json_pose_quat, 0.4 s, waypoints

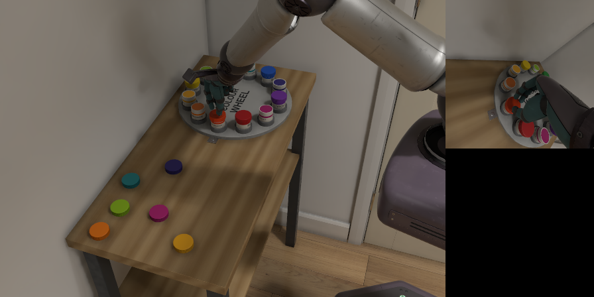R 623 -39 78, 0 0 -100, 82 -57 0, 14, tips 15 32 125, 24 61 126, 6 60 126, -10 40 66, -21 39 59. Base. Camera 11 785 848, 44 -60 -66, -83 -56 -4
{"arm": {"position": [0.623, -0.039, 0.078], "rotation": [0.002, 0.887, 0.462, 0.000], "gripper": 0.014, "thumb": [0.015, 0.032, 0.125], "index": [0.024, 0.061, 0.126], "middle": [0.006, 0.060, 0.126], "ring": [-0.010, 0.040, 0.066], "little": [-0.021, 0.039, 0.059]}, "base": [0.000, 0.000, 0.000]}

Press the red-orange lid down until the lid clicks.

{"arm": {"position": [0.622, -0.040, 0.075], "gripper": 0.004, "thumb": [0.016, 0.041, 0.122], "index": [0.023, 0.055, 0.124], "middle": [0.006, 0.055, 0.124], "ring": [-0.010, 0.041, 0.066]}}
